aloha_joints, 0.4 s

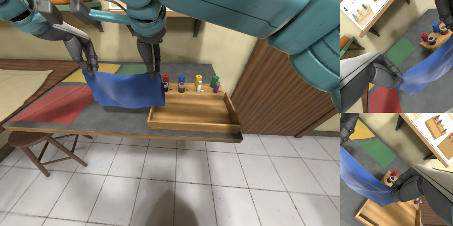R joints 133 -1 -79 81 72 -98 80, 574 77 189, 0 0 -100, 100 1 0, 0, tips 15 40 124, 21 53 125, 4 53 123. L joints 137 59 -85 112 83 -88 53, 575 263 190, 1 0 -100, -100 -1 -1, 0, tips 16 -39 125, 21 -54 125, 4 -53 124. Torso joints 85. Base. Head 4 46. Camera 258 4 353, 69 5 -72, 7 -100 0
[2.396, 1.030, -1.484, 1.960, 1.441, -1.535, 0.934, 0.00, 0.016, -0.039, 0.125, 0.021, -0.054, 0.125, 0.004, -0.053, 0.124, 2.314, -0.023, -1.384, 1.418, 1.264, -1.707, 1.390, 0.00, 0.015, 0.040, 0.124, 0.021, 0.053, 0.125, 0.004, 0.053, 0.123, 0.085, 0.000, 0.000, 0.000, 0.071, 0.804]

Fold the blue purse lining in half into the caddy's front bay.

[2.397, 1.030, -1.483, 1.960, 1.442, -1.536, 0.934, 0.00, 0.016, -0.042, 0.124, 0.021, -0.052, 0.124, 0.004, -0.053, 0.124, 2.315, -0.024, -1.384, 1.417, 1.264, -1.707, 1.390, 0.00, 0.015, 0.041, 0.123, 0.020, 0.052, 0.124, 0.004, 0.052, 0.123, 0.085, -0.001, -0.001, 0.000, 0.070, 0.804]
